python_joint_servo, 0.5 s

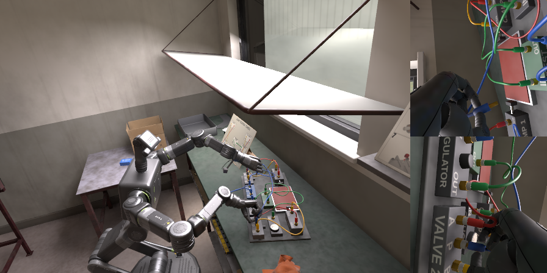R joints 102 42 -93 102 36 -68 17, 653 -214 79, 46 -57 -68, 78 63 0, 9, tips 18 30 106, 18 64 108, 7 43 74, -10 40 67, -21 39 60. L joints 117 19 -96 78 55 -62 5, 709 70 189, 56 48 -68, -65 76 0, 1, tips 19 -34 106, 19 -56 108, 6 -45 63, -10 -43 56, -22 -42 51. Torso joints 176. Base. Camera 541 -1183 1025, -8 90 -42, 99 3 -13
right.servo_j([1.783, 0.730, -1.623, 1.777, 0.631, -1.195, 0.292])
right.gripper.move(0.009)
right.move_thumb(0.018, 0.030, 0.106)
right.move_index(0.018, 0.064, 0.108)
right.move_middle(0.007, 0.043, 0.074)
right.move_ring(-0.010, 0.040, 0.067)
right.move_little(-0.021, 0.039, 0.060)
left.servo_j([2.037, 0.330, -1.679, 1.361, 0.964, -1.077, 0.091])
left.gripper.move(0.001)
left.move_thumb(0.019, -0.034, 0.106)
left.move_index(0.019, -0.056, 0.108)
left.move_middle(0.006, -0.045, 0.063)
left.move_ring(-0.010, -0.043, 0.056)
left.move_little(-0.022, -0.042, 0.051)
torso.move(0.176)
base.move(0.000, 0.000, 0.000)

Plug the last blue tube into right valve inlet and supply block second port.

right.servo_j([1.785, 0.733, -1.621, 1.772, 0.633, -1.191, 0.288])
right.gripper.move(0.001)
right.move_thumb(0.018, 0.034, 0.106)
right.move_index(0.019, 0.057, 0.108)
left.servo_j([2.036, 0.330, -1.680, 1.361, 0.963, -1.077, 0.092])
left.move_thumb(0.020, -0.043, 0.101)
left.move_index(0.020, -0.047, 0.102)
left.move_little(-0.021, -0.042, 0.051)
